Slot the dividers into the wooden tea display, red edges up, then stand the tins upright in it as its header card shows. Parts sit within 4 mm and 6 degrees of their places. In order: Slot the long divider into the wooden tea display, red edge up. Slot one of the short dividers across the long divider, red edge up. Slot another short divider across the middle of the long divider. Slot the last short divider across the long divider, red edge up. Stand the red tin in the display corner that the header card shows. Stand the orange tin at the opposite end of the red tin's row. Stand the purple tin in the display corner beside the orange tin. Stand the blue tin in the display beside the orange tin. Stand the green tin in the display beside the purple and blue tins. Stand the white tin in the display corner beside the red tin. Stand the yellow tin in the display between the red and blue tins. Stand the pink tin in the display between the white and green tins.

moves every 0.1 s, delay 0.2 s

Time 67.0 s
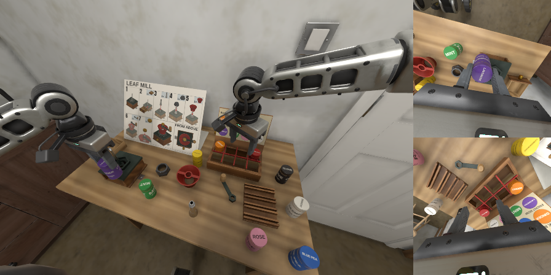C543 R529587324512599510438500579062e582509284 L423592312500600500405500531041e376555260 E509543

R524500457502534492500 L550498514e535517543
R524501456501535491500 L550498515e533504541
R524502455500535490500 L549498516e533498538
R524504455500534490500 L549498516e535498535
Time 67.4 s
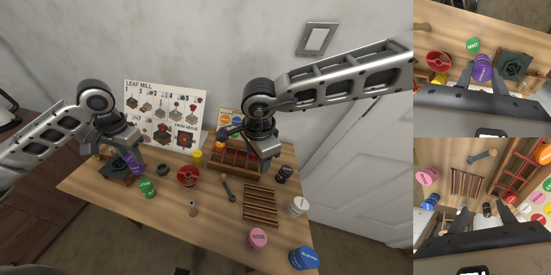C543 R538586308526596506479500598062e585503280 L443591316500600500405500531041e390565277 E509543

R523505454498534491500 L549498516e538497532
R522507454497535492500 L549498517e541497529
R521509455496535492500 L549497518e542496526
R520512455495534492500e523517494 L549497517e540488525
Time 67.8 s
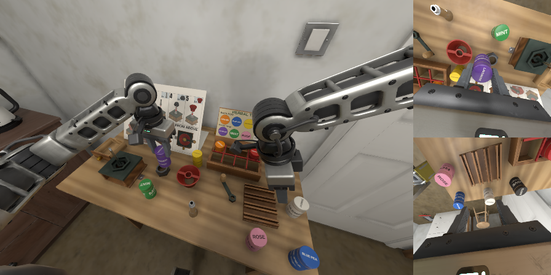C543 R549588287538592488530500595062e587500278 L464591323499600500405500531041e406565293 E509543

R519515454494533493500e535534492 L549498517e536477524
R517519458494528495500e539542489 L549498517e535470522
R514524468496519497500e532542489 L549499517e536468519
R509524479498510498500e520535492 L545501517e538474513
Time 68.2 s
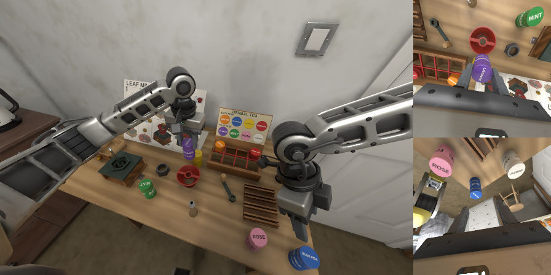C543 R557593267535586462573500568062e597507274 L486590331499600500405499531041e424559304 E509543

R504520490499504499500e509525498 L538504515e537486508
R501514498e503517500 L529507511
R500507501 L518510507
L508509503
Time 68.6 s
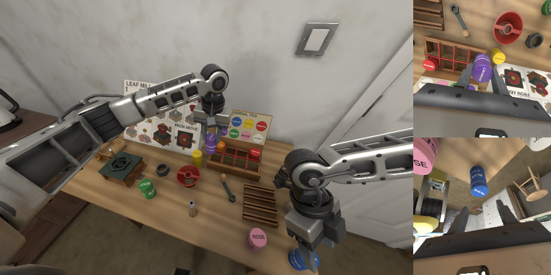C543 R561603257530583452585500553062e607522271 L505590338499600500405499531041e440548310 E509543

L502505501
L500502500
hold
hold
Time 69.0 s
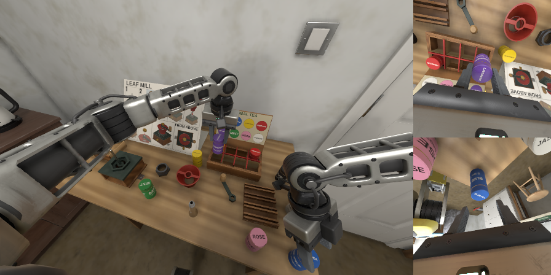C543 R562605257530583452585500553062e607524271 L510593340500600500405500531041e446549310 E509543

L499508500
L498518500
L498530501
L499536500
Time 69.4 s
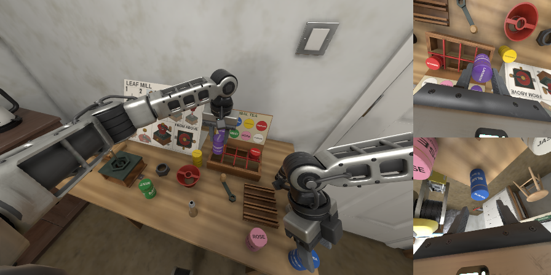C543 R562605257530583452585500553062e607524271 L510595340500600500405500531041e445550310 E509543

L500534500
L501527500
L501519500
L500511499
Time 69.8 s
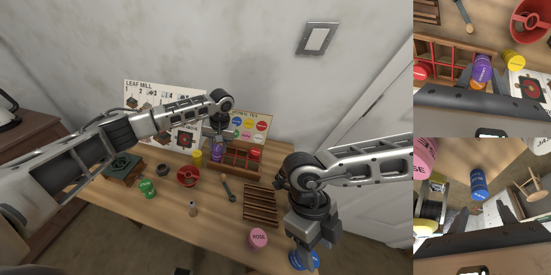C543 R562604257530583452585500553062e607524271 L510609340500600500405500531041e445557308 E509543

L500505500
hold
hold
R501509499
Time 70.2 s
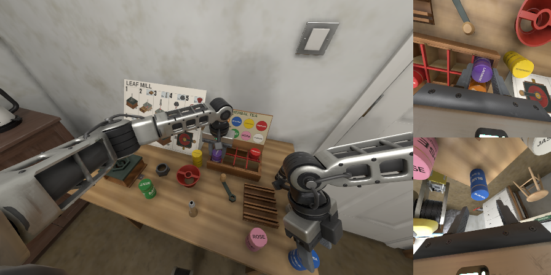C543 R562604257530583452585500553062e607524271 L510615340500600500405500531041e446559307 E509543

R501517498e501517501
R501521498e502524500
R500520499
R500515500
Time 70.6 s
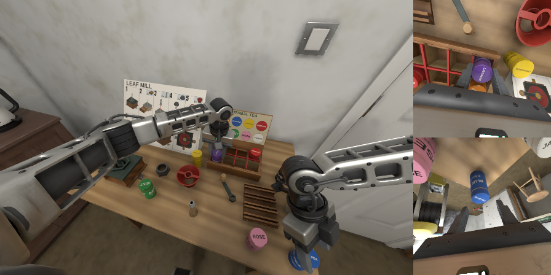C543 R562608257530583452585500553062e607528271 L510615340500600500405500531041e446559307 E509543

R500509500
hold
hold
hold
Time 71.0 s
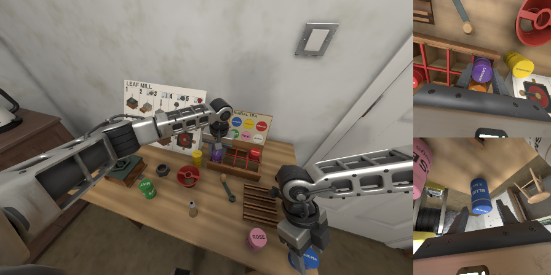C543 R562615257530583452585500553062e607534272 L510615340500600500405500531041e446559307 E509543

R500500501500500500471 L500500500500500500510
L500500500500500500509
R500500500
hold
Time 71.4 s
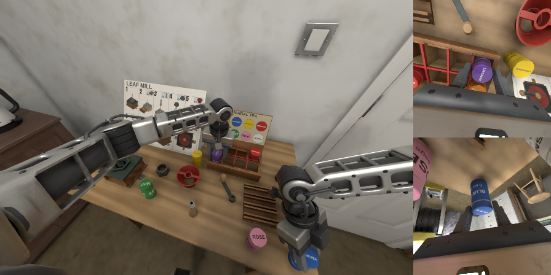C543 R562615257530583452585500553041e607534272 L510615340500600500405500531051e446559307 E509543

L500496500
L500489500
R500496500500500500490 L498480499
R500488500 L494473497
R499477503500499500500 L484471492e480487504
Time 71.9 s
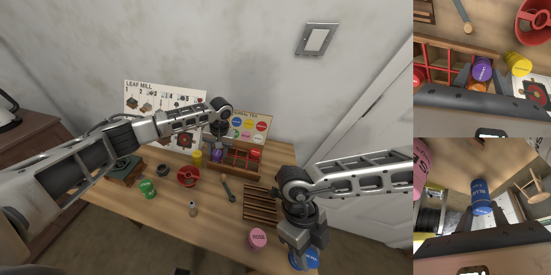C543 R562615257530583452585500553041e607534272 L510613340500600500405500531050e446559307 E509543

R497468508500497500500 L471475485
R493464518500492500500 L461482480
R489465529499486499500 L458488477
R486470537499483499500 L457492477
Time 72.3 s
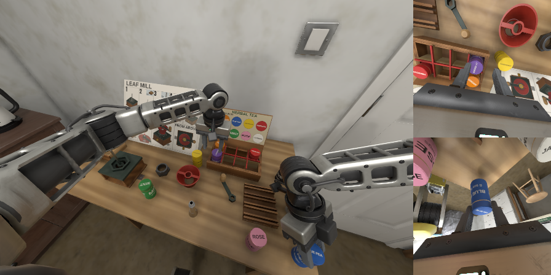C543 R561606258530583453584500554040e608528271 L503601336500600501405500531050e436554308 E509543

R484476542500482500500 L457495477
R484481544500481500500e470486519 L457497476
R484485544500481500500e468489518 L457498477
R483486545500481500500e468485515 L457500477
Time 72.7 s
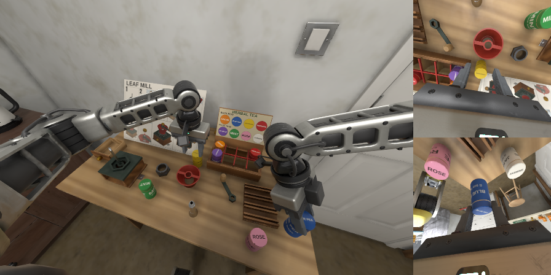C543 R556593274541583461569500573040e598521278 L484597326500600501405500531050e417554303 E509543

R483487546501481500500e465483513 L457502477
R482488547501481500500e466485511 L457504477
R482490547500481500500e466484508 L457507477
R482492547500481500500e467489507 L462511480
